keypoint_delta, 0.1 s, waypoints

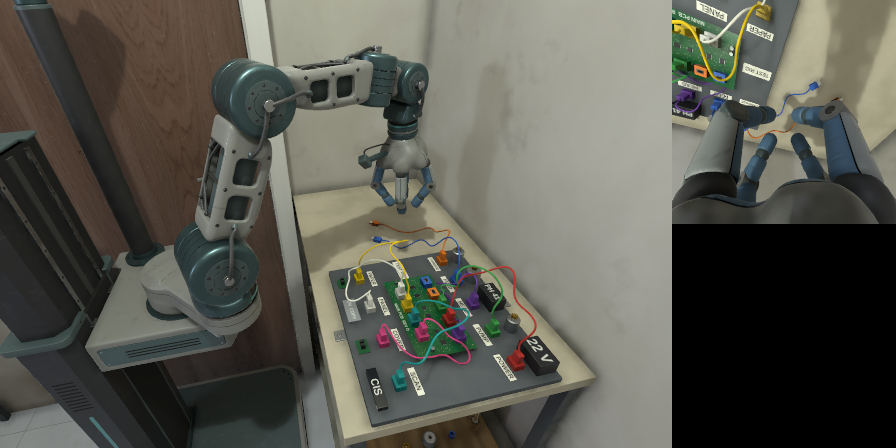R 134 401 685, 7 99 7, 23 -8 97, 36, tips 0 -28 158, 27 0 157, 0 27 158, -27 0 158. Base. Camera 562, -3 56 83, 100 5 0

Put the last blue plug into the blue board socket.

R504526518499503508434497513t500500500i500500500m500500500r500500500 B500500500
